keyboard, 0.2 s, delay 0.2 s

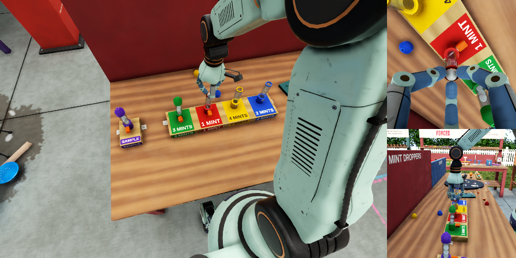R 63 524 439, 0 100 0, -82 0 -57, 17, tips 0 -17 146, 15 8 146, -14 8 146. Base. Head -14 62. Camera 685, 0 88 47, 100 0 0

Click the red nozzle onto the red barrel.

> z13
